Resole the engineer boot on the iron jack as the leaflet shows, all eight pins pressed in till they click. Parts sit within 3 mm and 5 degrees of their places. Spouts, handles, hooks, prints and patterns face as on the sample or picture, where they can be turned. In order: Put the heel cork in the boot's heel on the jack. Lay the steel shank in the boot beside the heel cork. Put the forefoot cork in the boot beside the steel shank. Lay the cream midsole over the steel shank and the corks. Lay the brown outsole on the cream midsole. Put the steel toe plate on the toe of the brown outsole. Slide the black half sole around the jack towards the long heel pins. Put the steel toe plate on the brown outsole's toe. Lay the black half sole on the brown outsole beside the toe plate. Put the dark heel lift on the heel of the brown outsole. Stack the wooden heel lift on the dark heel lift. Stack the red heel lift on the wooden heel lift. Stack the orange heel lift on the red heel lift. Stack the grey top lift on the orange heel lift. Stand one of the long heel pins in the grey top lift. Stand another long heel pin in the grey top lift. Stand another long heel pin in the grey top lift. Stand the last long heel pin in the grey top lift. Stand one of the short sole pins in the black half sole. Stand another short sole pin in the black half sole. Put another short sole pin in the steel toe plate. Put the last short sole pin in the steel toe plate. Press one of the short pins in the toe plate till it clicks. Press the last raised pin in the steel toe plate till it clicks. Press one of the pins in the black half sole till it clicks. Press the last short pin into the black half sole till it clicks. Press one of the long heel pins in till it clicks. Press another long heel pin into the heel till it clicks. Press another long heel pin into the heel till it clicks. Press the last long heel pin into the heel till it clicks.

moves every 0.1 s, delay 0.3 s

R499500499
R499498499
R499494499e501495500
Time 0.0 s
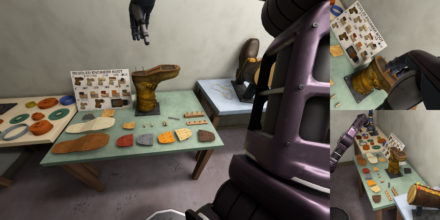C541 R478514347500600500451500587081t513490603i518589604m503590605r489590602l476588586e542493292

R499488499e501488500
R500483499e501482500
R500478498e500480500
R499473498e498479500
R499474499e498479500
R499476499e499479500
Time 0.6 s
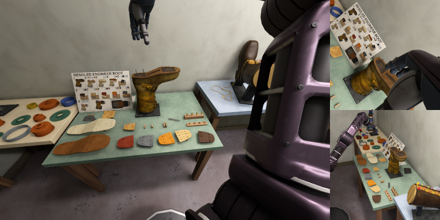C541 R478513347500600500451500587081t513490603i518589604m503590605r489590602l476588586e542493292

R499480499e501480500
R499479499e501479500
R499479499e501478500
R499478499e501478500
R499477499e501478500
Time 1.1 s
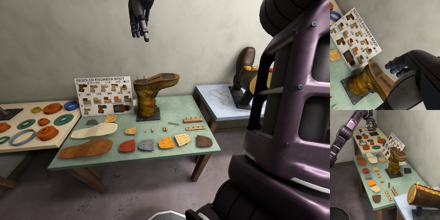C541 R478512347500600500451500587081t513490603i518589604m503590605r489590602l476588586e541493292

R500477499e501478500
R500479498e501479500
R499479498e501480500
R499480499e501480501
R499479499e500479500
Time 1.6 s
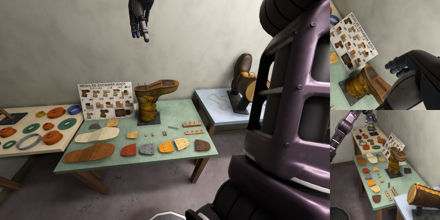C541 R478512347500600500451500587081t513490603i518589604m503590605r489590602l476588586e541493292

R499479499e501479500
R499478499e501479500
R499478499e501479500
R499478499e501479500
R499480498e502479500
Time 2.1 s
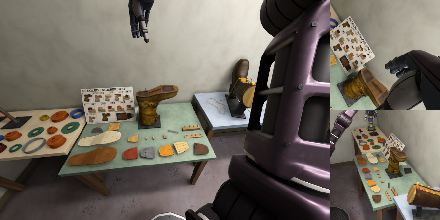C541 R478512347500600500451500587081t513490603i518589604m503590605r489590602l476588586e541493292

R499485498e504480501
R500491499e503487500
Re502495500
hold
hold
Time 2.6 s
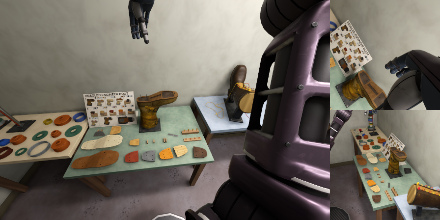C541 R478513347500600500451500587081t513490603i518589604m503590605r489590602l476588586e542493292

hold
B506501502
B517503505
B531505509
B542507513
